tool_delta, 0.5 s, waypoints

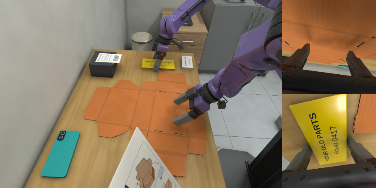R 81 549 822, -24 97 2, -7 0 -100, 94. L 140 526 463, -63 77 10, -16 0 -99, 94. Base. Camera 566, 0 69 73, 100 0 0

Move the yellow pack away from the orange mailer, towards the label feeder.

R499500497500500500479 L500500500 B500500500
